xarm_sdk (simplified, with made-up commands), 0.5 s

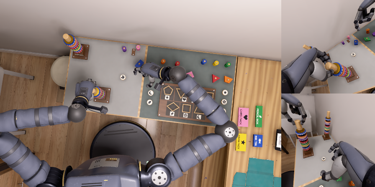R 485 -195 254, -31 39 -87, 78 62 0, 45, tips 14 5 121, 15 89 123, 7 43 74, -10 40 66, -21 39 59. L 447 40 302, -1 1 -100, -99 16 1, 20, tips 17 -30 124, 23 -65 125, 6 -64 125, -10 -40 59, -21 -40 54. Base. Camera 333 -174 1458, 7 -1 -100, -9 -100 0
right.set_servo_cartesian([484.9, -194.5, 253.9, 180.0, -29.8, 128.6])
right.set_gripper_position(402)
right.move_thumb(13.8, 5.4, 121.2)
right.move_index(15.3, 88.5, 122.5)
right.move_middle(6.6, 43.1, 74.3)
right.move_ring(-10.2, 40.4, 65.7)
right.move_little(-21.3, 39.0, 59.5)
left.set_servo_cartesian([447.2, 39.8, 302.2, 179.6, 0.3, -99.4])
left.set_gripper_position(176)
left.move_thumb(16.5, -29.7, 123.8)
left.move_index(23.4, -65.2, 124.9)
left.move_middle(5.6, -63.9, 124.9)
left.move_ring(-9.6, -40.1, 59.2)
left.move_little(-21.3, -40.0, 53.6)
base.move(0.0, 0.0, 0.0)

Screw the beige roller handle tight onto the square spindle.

right.set_servo_cartesian([484.8, -195.0, 253.9, 180.0, -29.8, 128.7])
right.move_thumb(13.7, 5.3, 121.2)
right.move_middle(6.6, 43.1, 74.4)
right.move_ring(-10.3, 40.5, 65.7)
right.move_little(-21.0, 38.9, 59.5)
left.set_servo_cartesian([447.8, 39.4, 302.2, 180.0, -0.2, -151.7])
left.set_gripper_position(46)
left.move_thumb(16.6, -51.7, 116.8)
left.move_index(22.0, -54.6, 121.9)
left.move_middle(6.2, -54.0, 121.1)
left.move_ring(-10.6, -41.8, 56.5)
left.move_little(-21.5, -41.9, 51.0)
